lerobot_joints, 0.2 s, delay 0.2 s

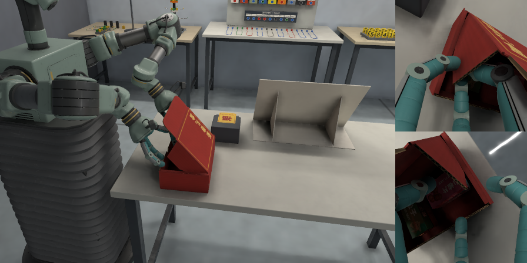R joints 107 24 -117 135 -163 99 62, 486 -97 907, 66 -1 -75, -68 -45 -59, 71, tips 0 -43 146, 37 22 146, -38 22 147. L joints 110 29 -122 137 -164 93 63, 493 125 909, 67 -1 -74, 65 -46 60, 0, tips 0 6 146, 9 -3 145, -5 -2 145. Torso joints 295. Base. Camera 761 -867 1469, -19 84 -50, 98 22 1
{"right_j1.pos": 106.5, "right_j2.pos": 24.5, "right_j3.pos": -117.2, "right_j4.pos": 134.8, "right_j5.pos": -163.1, "right_j6.pos": 99.4, "right_j7.pos": 61.9, "right_grip.pos": 50, "right_thumb_x.pos": 0.0, "right_thumb_y.pos": -43.1, "right_thumb_z.pos": 146.3, "right_index_x.pos": 36.9, "right_index_y.pos": 21.7, "right_index_z.pos": 146.5, "right_middle_x.pos": -37.9, "right_middle_y.pos": 22.2, "right_middle_z.pos": 147.0, "left_j1.pos": 109.5, "left_j2.pos": 29.4, "left_j3.pos": -122.2, "left_j4.pos": 136.6, "left_j5.pos": -164.5, "left_j6.pos": 93.1, "left_j7.pos": 62.9, "left_grip.pos": 0, "left_thumb_x.pos": 0.0, "left_thumb_y.pos": 6.5, "left_thumb_z.pos": 145.6, "left_index_x.pos": 9.4, "left_index_y.pos": -3.4, "left_index_z.pos": 145.3, "left_middle_x.pos": -4.7, "left_middle_y.pos": -2.1, "left_middle_z.pos": 144.6, "t1.pos": 295.3, "forward.pos": 0.0, "left.pos": 0.0, "turn_left.pos": 0.0}

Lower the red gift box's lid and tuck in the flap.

{"right_j1.pos": 107.1, "right_j2.pos": 26.8, "right_j3.pos": -111.5, "right_j4.pos": 134.6, "right_j5.pos": -149.1, "right_j6.pos": 96.4, "right_j7.pos": 57.0, "right_grip.pos": 49, "right_thumb_x.pos": 0.0, "right_thumb_y.pos": -43.3, "right_thumb_z.pos": 146.3, "right_index_x.pos": 37.2, "right_index_y.pos": 21.9, "right_index_z.pos": 146.8, "right_middle_x.pos": -38.1, "right_middle_y.pos": 22.3, "right_middle_z.pos": 146.9, "left_j1.pos": 109.3, "left_j2.pos": 29.6, "left_j3.pos": -122.3, "left_j4.pos": 136.4, "left_j5.pos": -164.3, "left_j6.pos": 92.8, "left_j7.pos": 62.8, "left_grip.pos": 16, "left_thumb_x.pos": 0.0, "left_thumb_y.pos": -14.1, "left_thumb_z.pos": 131.9, "left_index_x.pos": -18.2, "left_index_y.pos": 10.3, "left_index_z.pos": 124.6, "left_middle_x.pos": 19.8, "left_middle_y.pos": 11.3, "left_middle_z.pos": 124.4, "t1.pos": 295.2, "forward.pos": 0.0, "left.pos": 0.0, "turn_left.pos": 0.0}
